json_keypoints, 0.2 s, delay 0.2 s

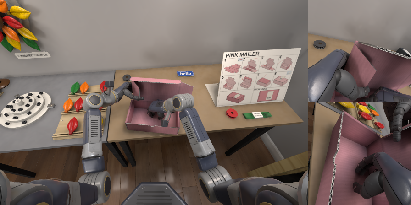R 486 -10 817, 8 -2 -100, 50 87 2, 24, tips 14 29 123, 24 68 125, 6 69 126, -10 40 67, -21 39 60. L 557 67 931, 8 -88 -47, -100 -9 0, 32, tips 15 -13 124, 21 -62 124, 4 -59 125, -12 -58 122, -28 -90 109. Base. Head 0 52. Camera 105 1 1432, 61 0 -79, 0 -100 0
{"right": {"points": [476.2, -7.6, 936.7, 474.6, -29.2, 816.6, 496.6, 9.4, 817.6], "thumb": [14.2, 29.1, 123.0], "index": [23.8, 67.6, 124.6], "middle": [6.2, 69.4, 125.6], "ring": [-9.5, 39.9, 66.5], "little": [-20.9, 38.8, 60.0]}, "left": {"points": [547.8, 172.8, 986.6, 531.2, 64.8, 930.7, 582.9, 69.2, 930.9], "thumb": [15.1, -13.4, 124.0], "index": [20.9, -61.8, 124.1], "middle": [4.0, -59.0, 125.0], "ring": [-12.2, -58.5, 121.7], "little": [-27.9, -90.0, 109.0]}, "base": [0.0, 0.0, 0.000], "head": [0.001, 0.909]}

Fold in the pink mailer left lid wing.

{"right": {"points": [474.4, -9.4, 920.1, 465.5, -42.4, 800.4, 498.3, 14.7, 800.4], "thumb": [19.6, 10.9, 125.5], "index": [23.8, 74.4, 126.7], "middle": [6.2, 69.5, 125.6], "ring": [-9.6, 40.0, 66.6], "little": [-20.7, 38.7, 60.0]}, "left": {"points": [548.7, 172.3, 986.5, 542.7, 65.2, 930.6, 573.3, 67.9, 930.7], "thumb": [17.3, -44.3, 117.8], "index": [20.4, -46.7, 119.6], "middle": [4.9, -46.7, 120.5], "ring": [-11.3, -51.2, 118.6], "little": [-27.0, -85.7, 110.0]}, "base": [0.2, 0.2, 0.000]}
